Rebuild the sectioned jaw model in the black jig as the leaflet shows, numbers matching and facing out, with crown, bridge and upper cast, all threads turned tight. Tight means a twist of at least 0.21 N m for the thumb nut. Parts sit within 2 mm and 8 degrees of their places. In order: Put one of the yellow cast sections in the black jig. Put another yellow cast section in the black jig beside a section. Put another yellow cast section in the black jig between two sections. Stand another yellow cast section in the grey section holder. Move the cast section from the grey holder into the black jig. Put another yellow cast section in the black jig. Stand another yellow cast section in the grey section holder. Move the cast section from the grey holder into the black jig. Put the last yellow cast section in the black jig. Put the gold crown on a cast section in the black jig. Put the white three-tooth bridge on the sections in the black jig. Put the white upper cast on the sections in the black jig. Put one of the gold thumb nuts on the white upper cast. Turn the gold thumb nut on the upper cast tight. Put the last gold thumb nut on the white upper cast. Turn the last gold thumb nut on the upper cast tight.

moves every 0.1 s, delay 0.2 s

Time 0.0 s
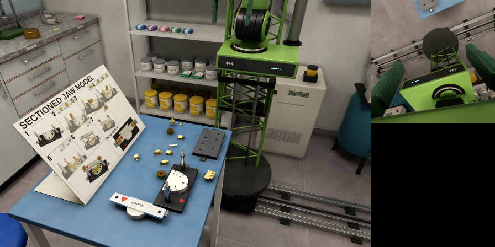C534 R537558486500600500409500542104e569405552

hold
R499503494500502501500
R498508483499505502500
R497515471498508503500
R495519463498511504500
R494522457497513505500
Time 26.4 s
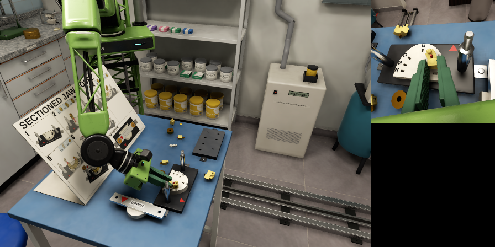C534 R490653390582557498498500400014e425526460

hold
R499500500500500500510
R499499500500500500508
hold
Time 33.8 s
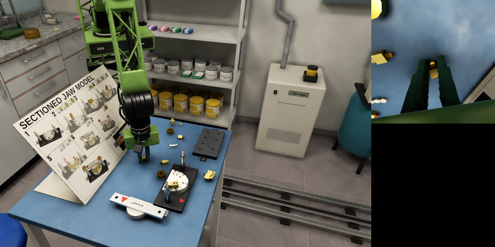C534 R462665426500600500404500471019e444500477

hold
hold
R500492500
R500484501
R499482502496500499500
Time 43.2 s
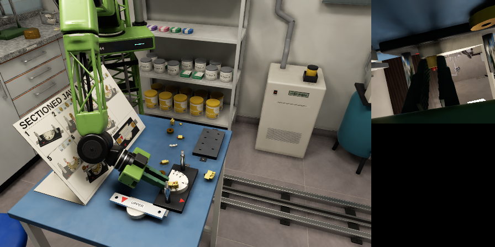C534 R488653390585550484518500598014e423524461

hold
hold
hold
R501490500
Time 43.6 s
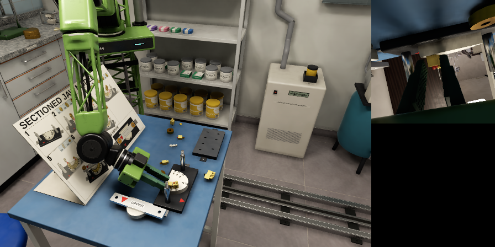C534 R487653390585550484518500598022e422524461

R502481500500500501503
R504480502501501506500
R507487503503501511503
R511490505505502515500
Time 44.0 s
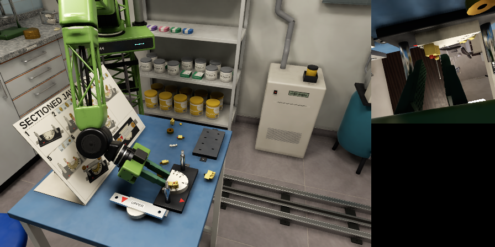C534 R488648390584551484519500598025e423520462

R513493506506502518504
R516495508505502519500
R518497508505502519504
R516499508505502518500
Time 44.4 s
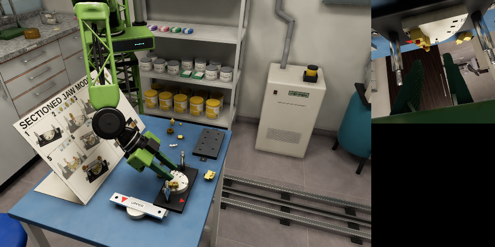C534 R493644392570570487521497598032e430509468

R513500507505502518503
R512501506505502517500
R513501506504502516500
R513503507505502516504
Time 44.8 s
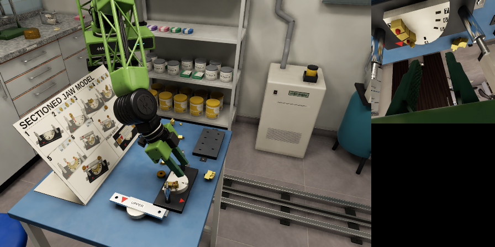C534 R499644395549587491525496597039e442503474

R515502508505502517500
R515503508505502518503
R515503509505502518500
R513503509505502518504
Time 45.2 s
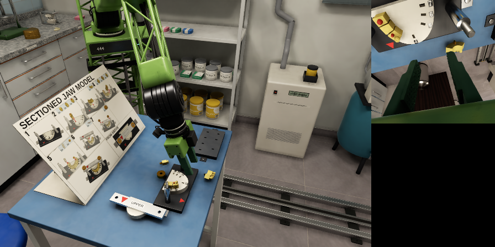C534 R505644398527596496529496596045e453504478

R512503508505502519500
R512504508505502519503
R515507509505502519500
R515510509506502519504
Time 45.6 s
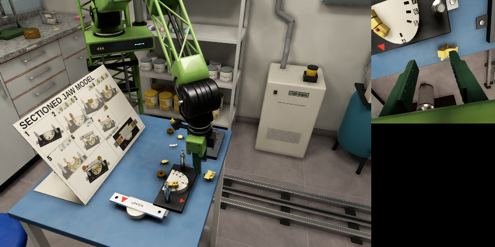C534 R511645402501600503533497594052e466511481

R514511508506502519500
R510512508505502518500
R508510507505502516500
R506508505504502512500
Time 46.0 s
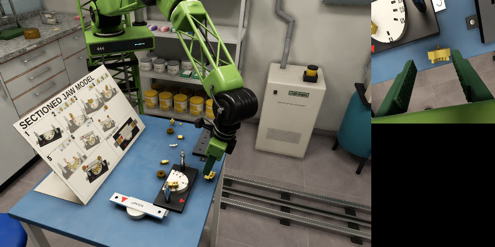C534 R517649405474596511536499593057e479526482

R503506503502501507500
R500502502501500502503
hold
R500500500
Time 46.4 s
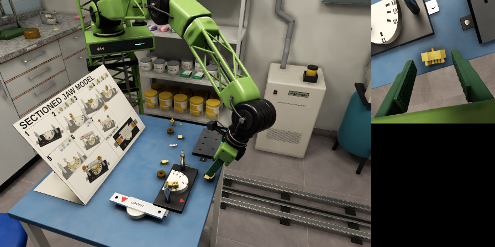C534 R519652407461591516538501592057e487541482

hold
hold
hold
R499507500500505500500
R498513500500511500500
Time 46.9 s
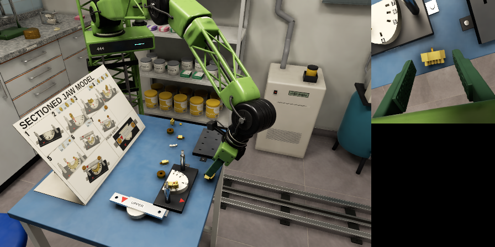C534 R519652407461591516538500592060e487541482

R497517500500514500500
R498516501501513500500
R499515500
R499515499500502500489
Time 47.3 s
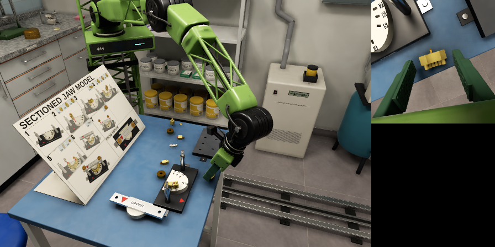C534 R518657407464591522552500585060e486546480

R499510500
R500505501
hold
R500501500
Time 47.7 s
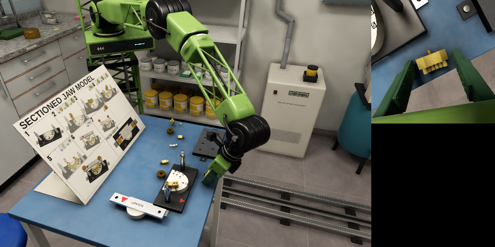C534 R518662407465591523555500583060e485551478

R500500499500500500460
R500499500500500500460
R500500500500500500490
R500500500500500500490
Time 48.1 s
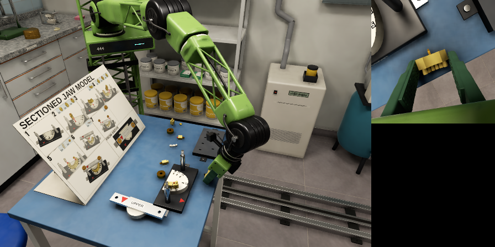C534 R518663407465591523555500583046e485551478

R500500500500500500490
hold
hold
hold
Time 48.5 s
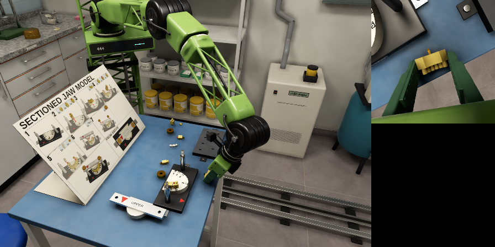C534 R518663407465591524555500583045e485551478

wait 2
R500490500
R500481501500500499500
R500477502498500496500
R499481504496499492500
